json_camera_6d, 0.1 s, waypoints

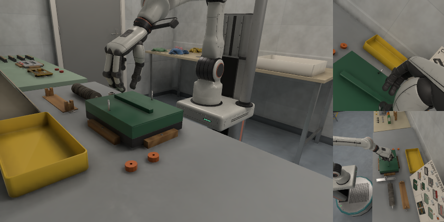R -134 -88 765, -5 93 36, -73 21 -65, 27, tips 22 44 175, 33 92 177, 9 91 176, -14 57 91, -30 56 81. Camera 1145, 4 -93 -35
{"arm": {"position": [-0.134, -0.088, 0.765], "rotation": [0.687, 0.295, -0.665, -0.725, 0.214, -0.654], "gripper": 0.027, "thumb": [0.022, 0.044, 0.175], "index": [0.033, 0.092, 0.177], "middle": [0.009, 0.091, 0.176], "ring": [-0.014, 0.057, 0.091], "little": [-0.030, 0.056, 0.081]}}

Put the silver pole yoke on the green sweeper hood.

{"arm": {"position": [-0.205, -0.124, 0.879], "rotation": [0.686, 0.298, -0.664, -0.726, 0.214, -0.654], "gripper": 0.040, "thumb": [0.021, 0.036, 0.176], "index": [0.034, 0.097, 0.178], "middle": [0.009, 0.097, 0.178], "ring": [-0.014, 0.057, 0.094], "little": [-0.030, 0.055, 0.084]}}
